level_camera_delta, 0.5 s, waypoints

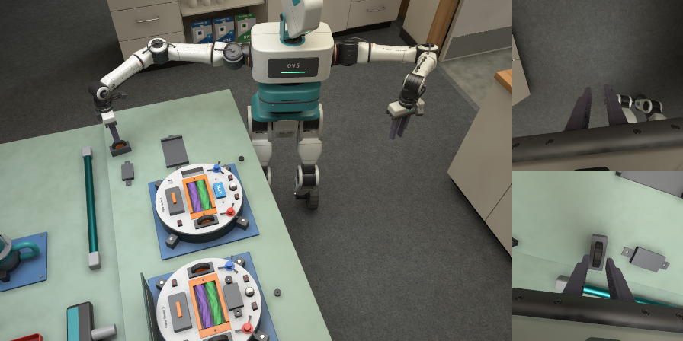R -622 1342 1319, 0 100 0, 41 0 -91, 33. L 550 1232 1214, 0 100 0, -93 0 -36, 25. Base. Camera 1440, -1 77 64, 100 1 0

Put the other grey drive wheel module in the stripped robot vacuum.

R501546500500500500500 L500500500500500500500 B500500500
